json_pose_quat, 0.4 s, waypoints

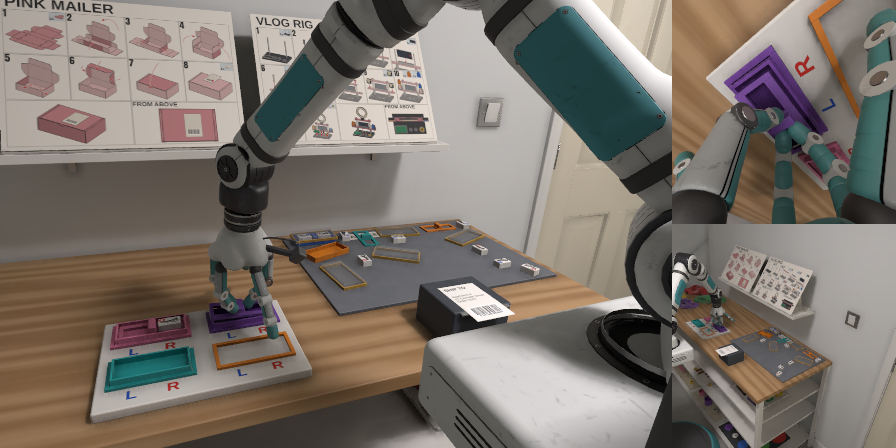R 546 333 52, 10 5 -99, -2 100 5, 11, tips 0 -14 147, 102 -33 138, 7 10 147, -8 10 147, -107 -34 135. Base. Camera -149 446 453, 87 -36 -34, -37 -93 4
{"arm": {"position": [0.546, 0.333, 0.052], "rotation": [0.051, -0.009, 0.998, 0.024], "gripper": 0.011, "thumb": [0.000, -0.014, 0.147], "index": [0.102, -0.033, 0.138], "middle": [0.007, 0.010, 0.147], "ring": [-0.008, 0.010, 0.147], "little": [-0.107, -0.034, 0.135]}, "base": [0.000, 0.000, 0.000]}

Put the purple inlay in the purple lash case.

{"arm": {"position": [0.545, 0.329, 0.049], "rotation": [0.048, -0.010, 0.999, 0.002], "gripper": 0.000, "thumb": [0.000, -0.010, 0.145], "middle": [0.006, 0.007, 0.145], "ring": [-0.008, 0.007, 0.145], "little": [-0.106, -0.034, 0.135]}}
